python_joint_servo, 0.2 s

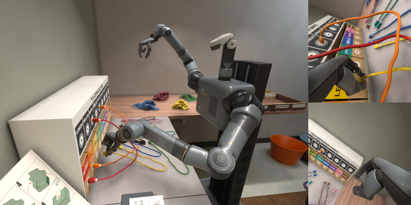R joints 99 127 -53 114 112 -85 28, 405 -415 501, 15 5 -99, 98 -13 15, 12, tips 17 26 124, 25 66 125, 6 44 75, -13 40 67. L joints 46 38 -45 95 53 -46 -33, 694 58 74, 55 0 -83, -21 97 -14, 3, tips 16 -32 123, 25 -58 125, 6 -45 63, -14 -43 56. Torso joints 554. Base. Camera 654 765 567, -26 -91 -33, -96 27 1
right.servo_j([1.723, 2.221, -0.918, 1.987, 1.955, -1.486, 0.481])
right.gripper.move(0.012)
right.move_thumb(0.017, 0.026, 0.124)
right.move_index(0.025, 0.066, 0.125)
right.move_middle(0.006, 0.044, 0.075)
right.move_ring(-0.013, 0.040, 0.067)
left.servo_j([0.806, 0.664, -0.779, 1.653, 0.917, -0.811, -0.584])
left.gripper.move(0.003)
left.move_thumb(0.016, -0.032, 0.123)
left.move_index(0.025, -0.058, 0.125)
left.move_middle(0.006, -0.045, 0.063)
left.move_ring(-0.014, -0.043, 0.056)
torso.move(0.554)
base.move(0.000, 0.000, 0.000)

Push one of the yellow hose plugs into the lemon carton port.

right.move_index(0.026, 0.067, 0.125)
right.move_middle(0.006, 0.043, 0.075)
left.servo_j([0.830, 0.664, -0.783, 1.622, 0.982, -0.811, -0.639])
left.gripper.move(0.000)
left.move_thumb(0.018, -0.040, 0.121)
left.move_index(0.023, -0.050, 0.122)
left.move_ring(-0.013, -0.043, 0.056)
